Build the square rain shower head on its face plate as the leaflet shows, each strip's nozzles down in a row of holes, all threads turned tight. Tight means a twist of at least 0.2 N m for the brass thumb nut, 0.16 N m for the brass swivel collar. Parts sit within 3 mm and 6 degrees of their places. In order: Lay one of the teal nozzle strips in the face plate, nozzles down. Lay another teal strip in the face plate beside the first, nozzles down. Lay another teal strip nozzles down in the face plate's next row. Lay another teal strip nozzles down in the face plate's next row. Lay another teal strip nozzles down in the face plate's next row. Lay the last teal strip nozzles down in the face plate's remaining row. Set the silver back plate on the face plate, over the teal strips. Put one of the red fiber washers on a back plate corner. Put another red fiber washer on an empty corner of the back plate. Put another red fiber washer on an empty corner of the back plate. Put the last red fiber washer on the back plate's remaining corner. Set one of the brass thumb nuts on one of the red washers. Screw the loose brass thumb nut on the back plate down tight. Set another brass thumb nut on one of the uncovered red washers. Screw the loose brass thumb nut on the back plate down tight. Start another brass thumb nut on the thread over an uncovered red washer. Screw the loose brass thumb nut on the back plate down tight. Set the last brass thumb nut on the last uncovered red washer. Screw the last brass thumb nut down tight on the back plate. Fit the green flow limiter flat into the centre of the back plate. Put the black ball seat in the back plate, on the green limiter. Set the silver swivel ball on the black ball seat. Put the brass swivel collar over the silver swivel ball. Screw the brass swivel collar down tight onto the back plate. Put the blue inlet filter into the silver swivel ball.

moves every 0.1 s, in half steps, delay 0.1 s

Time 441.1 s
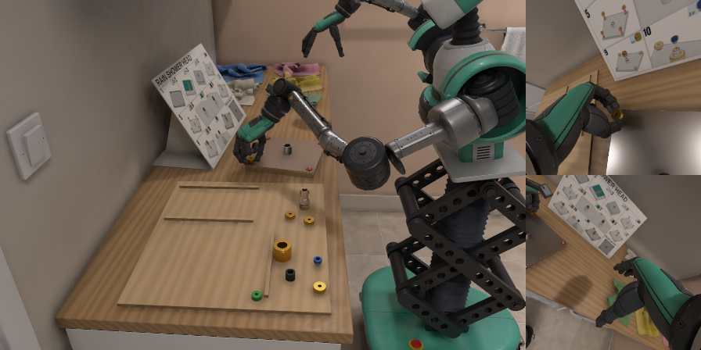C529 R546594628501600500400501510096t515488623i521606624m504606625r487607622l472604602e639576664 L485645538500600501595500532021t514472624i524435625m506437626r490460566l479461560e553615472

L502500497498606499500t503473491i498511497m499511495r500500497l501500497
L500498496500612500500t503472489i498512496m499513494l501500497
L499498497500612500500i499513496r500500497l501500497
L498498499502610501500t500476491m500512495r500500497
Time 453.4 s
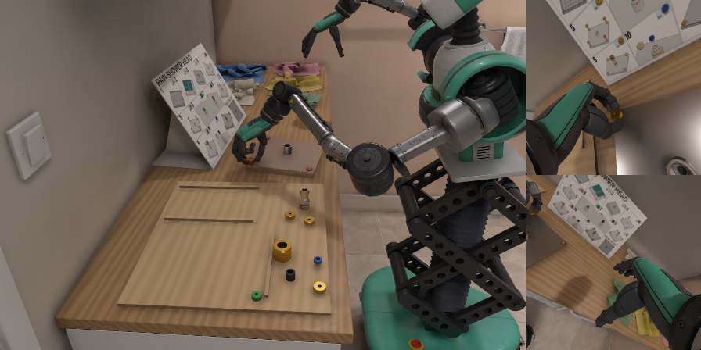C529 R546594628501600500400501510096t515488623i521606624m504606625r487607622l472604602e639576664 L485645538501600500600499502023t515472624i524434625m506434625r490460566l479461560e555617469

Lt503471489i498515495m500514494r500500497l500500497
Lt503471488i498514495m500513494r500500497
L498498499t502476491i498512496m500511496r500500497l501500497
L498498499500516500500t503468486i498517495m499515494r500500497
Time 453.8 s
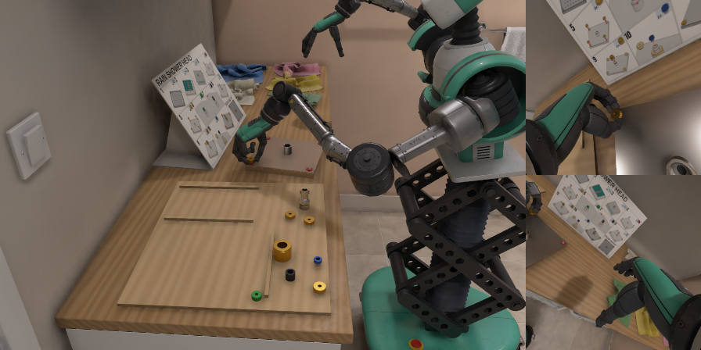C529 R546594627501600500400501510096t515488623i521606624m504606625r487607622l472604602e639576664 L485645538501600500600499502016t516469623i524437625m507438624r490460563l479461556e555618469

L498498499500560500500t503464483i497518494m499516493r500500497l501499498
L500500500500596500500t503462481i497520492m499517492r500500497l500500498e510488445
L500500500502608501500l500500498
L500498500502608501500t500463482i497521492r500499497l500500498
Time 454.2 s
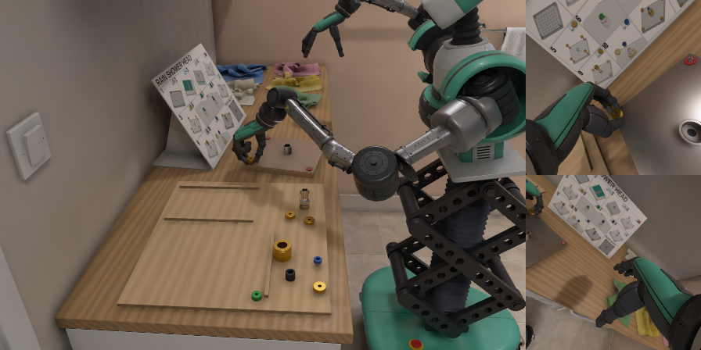C529 R546594627501600500400501510096t515488623i521606624m504606625r487607622l472604602e639576664 L485645538501600499584499445014t522467623i524436625m506441624r490460559l479461554e556615460

L501498503503608499500t496465483m500514494l500499498
L502498504503608499500t492468485m500511495
L503498502502608501500t488470486i496521492m500508496r499499499l500499499
L505496503502598501500t492481493i497514496m500504498r500499499
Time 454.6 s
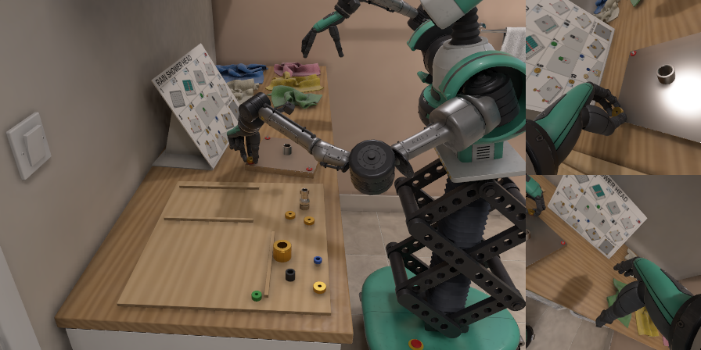C529 R545594627501600500400501510096t515488623i521606624m504606625r487607622l472604602e639576664 L484645538500600500519500402008t530463622i525435626m505445623r490459557l479459552e552611466

L507496504500558500500t495497499i499504499m501500500r500500501
L503498499500490500500t497503501i501500500m501497501r500501501l500501501
Lt495505501i501500500m501495501
Lt495504501i500499500m500494501
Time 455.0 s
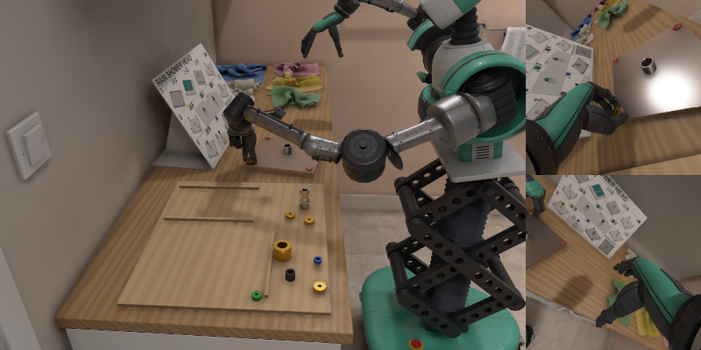C529 R546594627501600500400501510096t515488623i521606624m504606625r487607622l472604602e639576665 L484645537500600501507501400012t531466623i525432626m505445623r490459558l478460552e551610468

Lt497503500i500499499m500495500
Lt496508501i499496499m500489501r500500502l501500502
Lt493504501i499499499m501490502l501501502
Lt492506501i499497500m501489502l501502503
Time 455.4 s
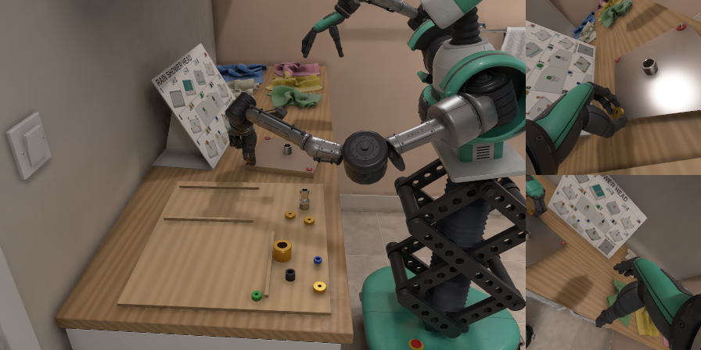C529 R546594628501600500400501510096t515488623i521606624m504606625r487607622l472604602e639576664 L484645538500600501507501400025t525472624i525429625m505435624r490460559l479461554e551610468

L501498498t492504501i499501500m501495501r500500502l501501503
L500486500t494503500l500499504
L500474500t496502500r500500502l500499504
L501478498r500500502
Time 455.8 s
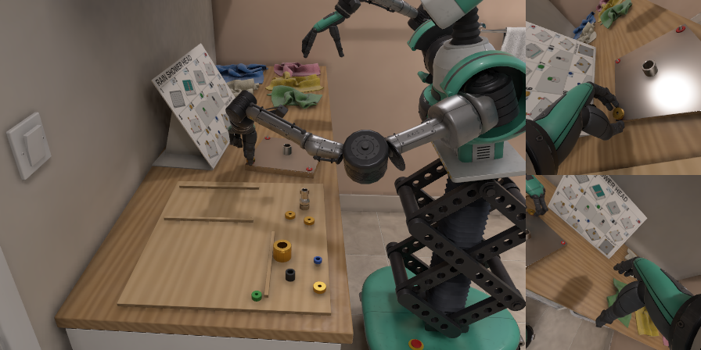C529 R546594628501600500400501510096t515488623i521606624m504606625r487607622l472604602e639576664 L484642538500600500507500400031t517476624i524430625m506430625r490460562l479461558e551609468

L501490498t499501500r500500502
Lr500500502
Lt499500500r500500502
L501498498t499499500i500501500m500501500r500500503
L505484487500498500500t500497500i500502500r500500501
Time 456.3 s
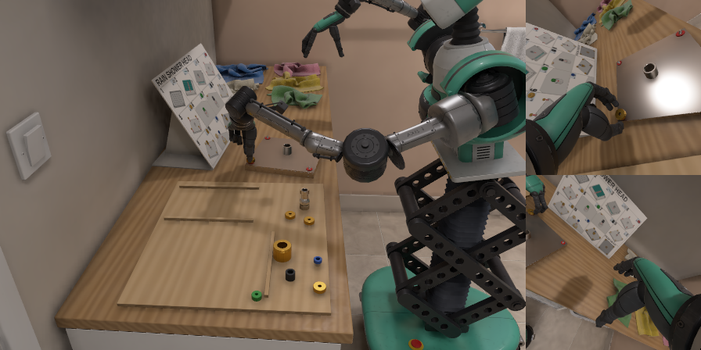C529 R546594628501600500400501510096t515488623i521606624m504606625r487607622l472604602e639576664 L484641538500600500507500400031t515476624i524430625m506430625r490460565l479461559e551609468

L510468471500494500500t500499500i500501500r500500501
L519452453500492500500t500497500i500502500m500501500
L524442440500492500500t500501500i500499500
L528442430500492500500i500499500
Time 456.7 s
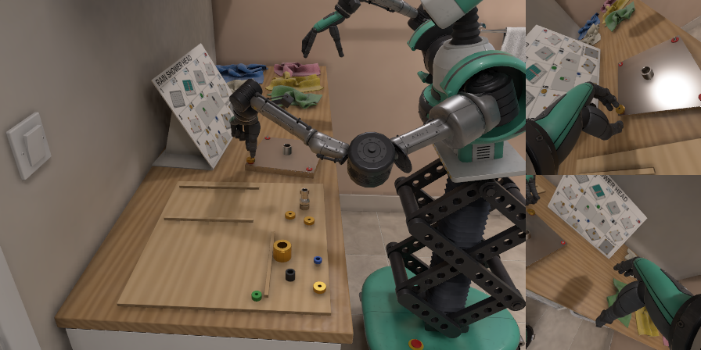C529 R546594627501600500400501510096t515488623i521606624m504606625r487607622l472604602e639576664 L488631528499600500512500401027t515474624i524432625m506431625r490460566l479461559e553608459

L529446424499492497500
L531456418499490497500e530486431
L533468415498490499500
L536486409498492499500
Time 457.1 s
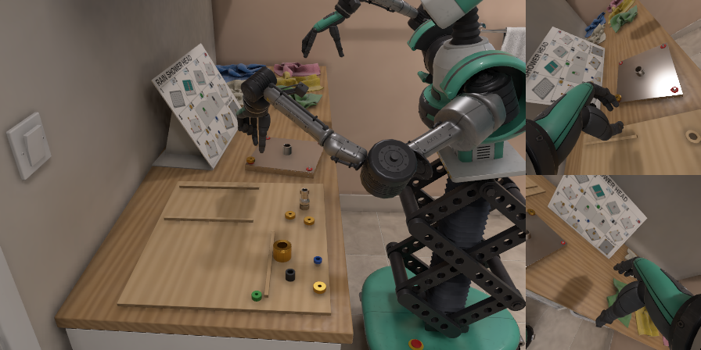C529 R546594628501600499400501510096t515488623i521606624m504606625r487607622l472604602e639576664 L494622513499600500518500402029t515475624i524431625m506431625r490460566l479461559e558606448

L536500409501492498500
L535518411501490498500
L533532415499490497500
L530544420499490497500
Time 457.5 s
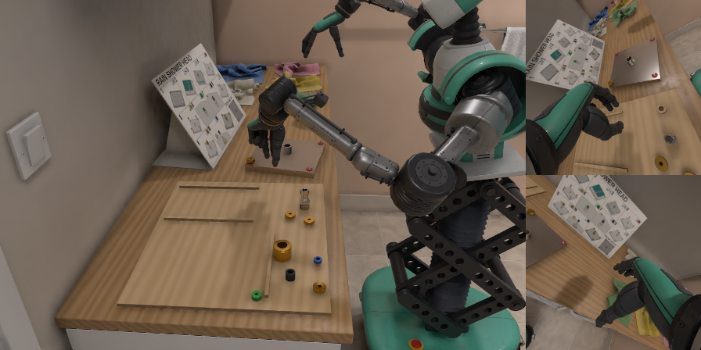C529 R546594627501600500400501510096t515488623i521606624m504606625r487607622l472604602e639576664 L502625492499600500526500404029t515475624i524431625m506431625r490460566l479461559e573606429

L529554424501490498500
L528558430501492498500
L524558440498492499500
L518546455498494499500e543478472
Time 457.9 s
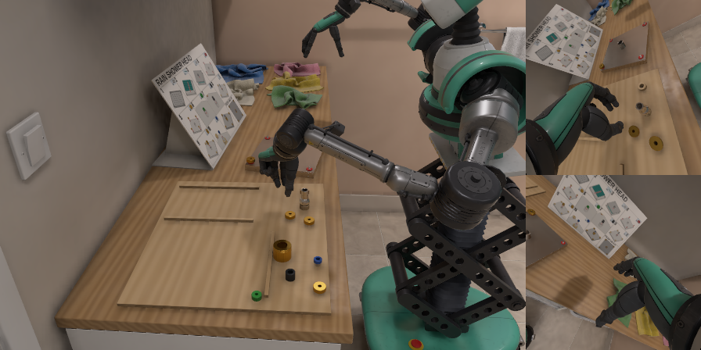C529 R546594627501600500400501510096t515488623i521606624m504606625r487607622l472604602e639576664 L508637476500600500533500406029t515475624i524431625m506431625r490460566l479461559e588604419

L512534468500496500500
L506518483
hold
hold
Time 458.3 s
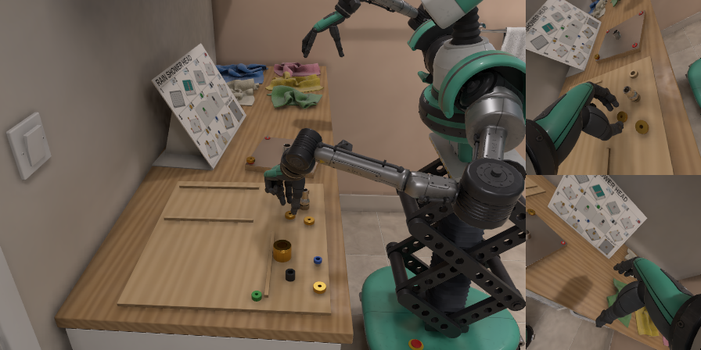C529 R546594627501600500400501510096t515488623i521606624m504606625r487607622l472604602e639576664 L510642472500600500535500406029t515475624i524431625m506431625r490460566l479461559e592601416

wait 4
L501510498
L502520497
L502522497
L500516500
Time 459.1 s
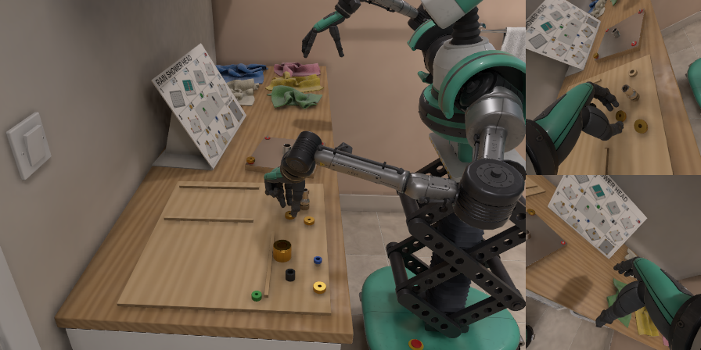C529 R546594627501600500400501510096t515488623i521606624m504606625r487607622l472604602e639576664 L510644472500600500535500406029t515475624i524431625m506431625r490460566l479461559e592602416

L500514500
L502514501
hold
L500502500
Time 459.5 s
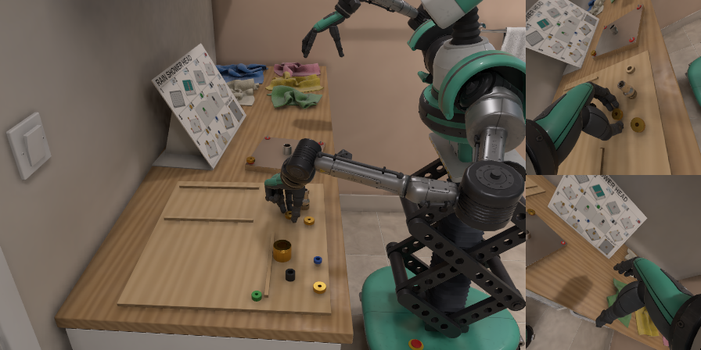C529 R546594627501600500400501510096t515488623i521606624m504606625r487607622l472604602e639576664 L510648472500600500535500406029t515475624i524431625m506431625r490460566l479461559e593603416

Lt500498500i500503500m500502500
Lt500496500i500505500m500504500
Li500505500
Lt500496500i500505500m500504500
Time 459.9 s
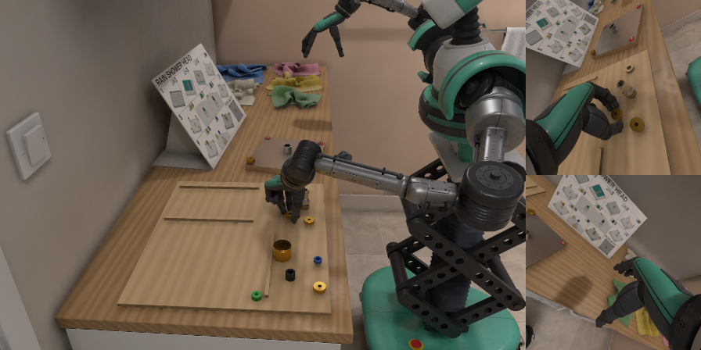C529 R546594627501600500400501510096t515488623i521606624m504606625r487607622l472604602e639576664 L510648472500600500535500406024t515473624i524434625m506434625r490460566l479461559e593603416

Lt500497500i500505500m500504500
Lt500499500i500501500m500504500
Li500502499m500499500
Lt500494498i499504498m500501499r500500499
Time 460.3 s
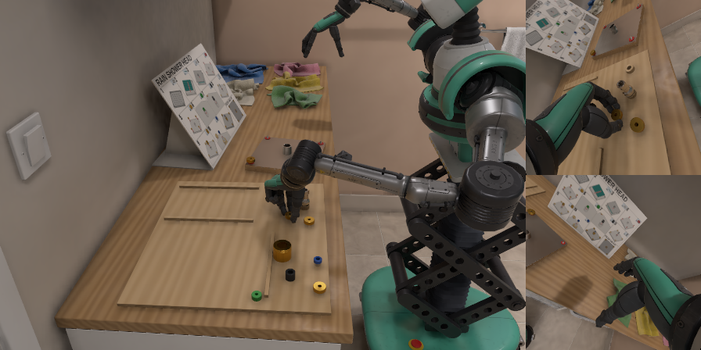C529 R546594628501600500400501510096t515488623i521606624m504606625r487607622l472604602e639576664 L510648472500600500535500406020t515472624i524437626m506437625r490460566l479461559e593603416

Lt501488497i499506498m500504498r500500497l500500497
Lt501487497i499506499m500505498l501500497
Lr500500497
Li499507498m500505498r500500497l501499498
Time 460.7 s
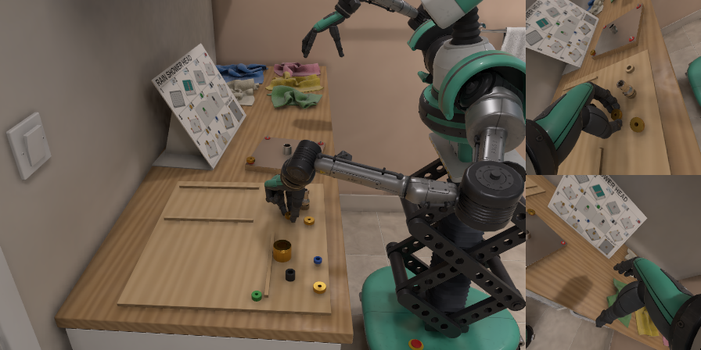C529 R546594627501600500400501510096t515488623i521606624m504606625r487607622l472604602e639576664 L510648472500600500535500406018t515470624i524437625m506437625r490460563l479461557e593603416

Ll500500498
Lr500500497l500500498
Lr500500497l500500498
L502496501t502488496m499506498l500499498
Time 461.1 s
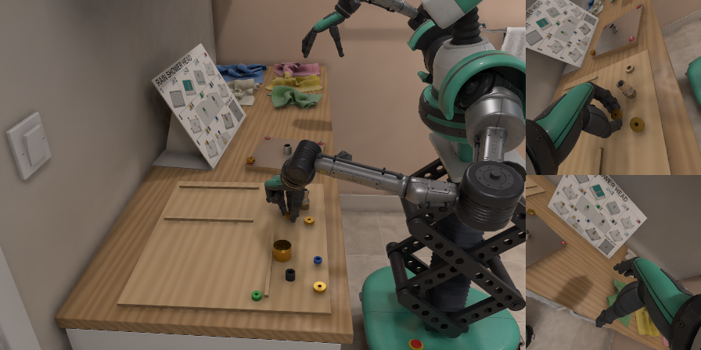C529 R546594627501600500400501510096t515488623i521606624m504606625r487607622l472604602e639576664 L510648472500600500535500406017t515470624i524438625m507437625r491460560l479461554e593603416

L502484501500498500500t502487496i498507498r500499498l500499498
L501468503500496500500l500499498
L502448508500490500500
L506432517500480500500r499499499l500499499
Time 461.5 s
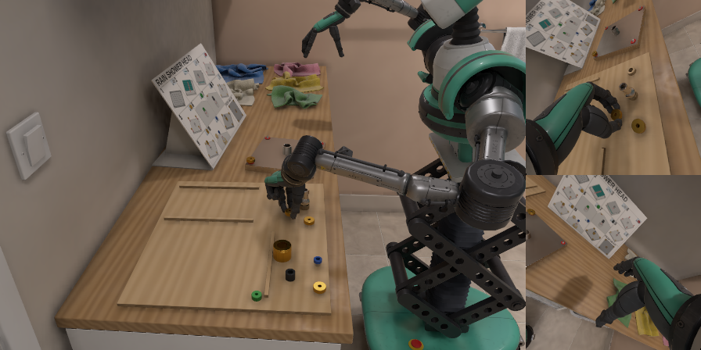C529 R546594627501600500400501510096t515488623i521606624m504606625r487607622l472604602e639576664 L511643472500600500537500407017t515470624i523437625m506437625r491459558l479459552e593601416

L513422536500472500500
L520420556501470498500
L522426572500470500500r500499499
L525438583500468500500
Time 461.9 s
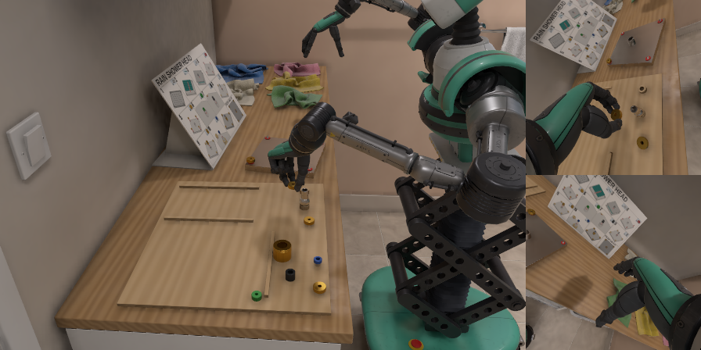C529 R546594627501600500400501510096t515488623i521606624m504606625r487607622l472604602e639576664 L514626482500600500555500417017t515470624i523437625m506437625r490458557l478459551e591598415

L528450589501468498500
L530460593501468498500
L532472598500468500500
L532480598500468500500
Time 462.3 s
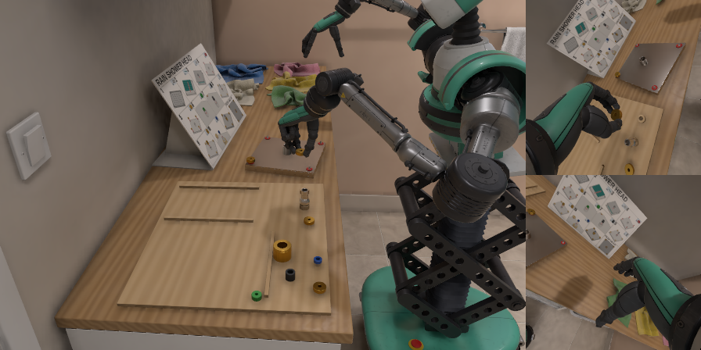C529 R546594627501600500400501510096t515488623i521606624m504606625r487607622l472604602e639576664 L519617499500600500571500430017t515470624i523437625m506437625r490458556l478458551e583601420

L533488601500468500500
L533498601500468500500
L533510601502468501500
L534520599502468501500e435508596
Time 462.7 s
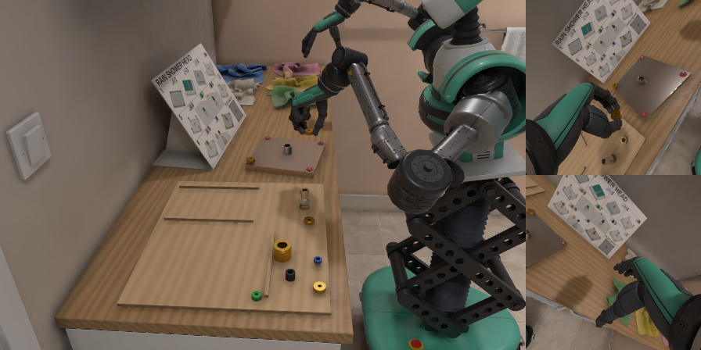C529 R546594627501600500400501510096t515488623i521606624m504606625r487607622l472604602e639576665 L526615524500600500588500452017t515470624i523437625m506437625r490458556l478458551e562606440

L533530597500468500500
L530538593501468498500e453498602
L530548590501468498500e459478592
L528556585500468500500e465464586
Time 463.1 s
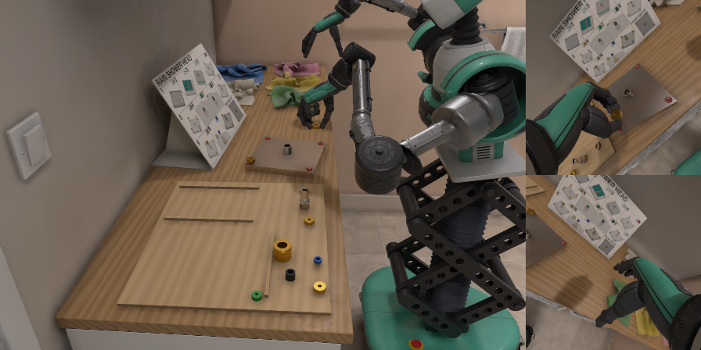C529 R546594628501600500400501510096t515488623i521606624m504606625r487607622l472604602e639576665 L533622545501600500597499475017t515470624i523437625m506437625r490458556l478458551e551605462

L525562575500468500500e472462581
L521564566500470500500e480464576
L517554550502476501500e488472563
L511536532502484501500e493480543
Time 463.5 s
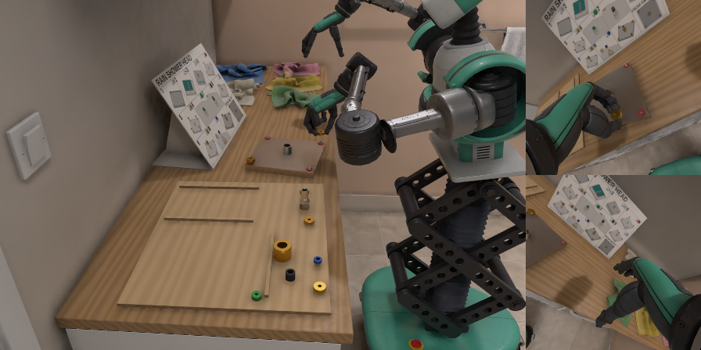C529 R546594628501600500400501510096t515488623i521606624m504606625r487607622l472604602e639576665 L538636561500600499600500498017t515470624i523437625m506437625r490458556l478458551e546598478

L505518515e498490522
L502506504501498498500e500496504
hold
hold
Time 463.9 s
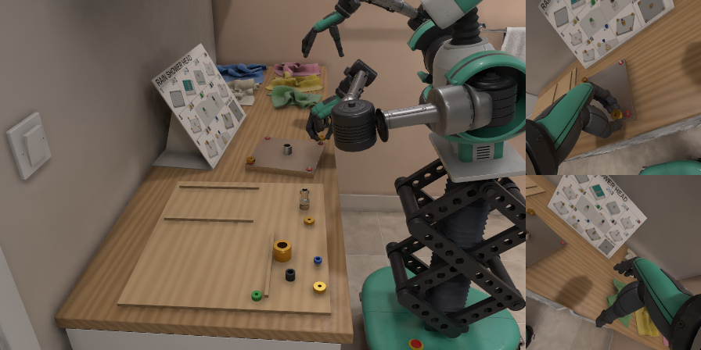C529 R546594628501600500400501510096t515488623i521606624m504606625r487607622l472604602e639576665 L539640564500600500600500503017t515470624i523437625m506437625r490458556l478458551e546596481

hold
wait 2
L501498503
L499500506e499490506
L499500509e498484508
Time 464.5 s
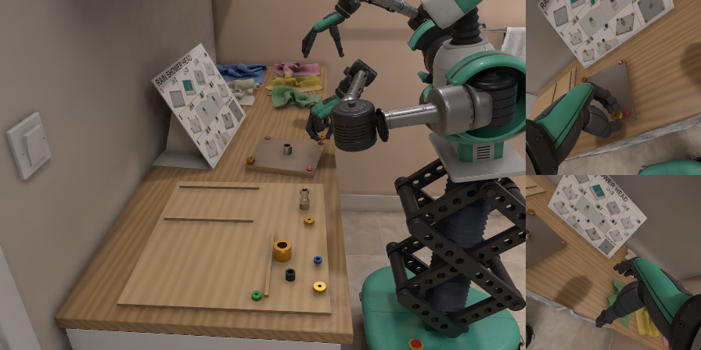C529 R546594627501600500400501510096t515488623i521606624m504606625r487607622l472604602e639576664 L538640565500600500600500503017t515470624i523437625m506437625r490458556l478458551e546595482

L499502509e498482511
L499502509e498486511
L499500509
L501502510
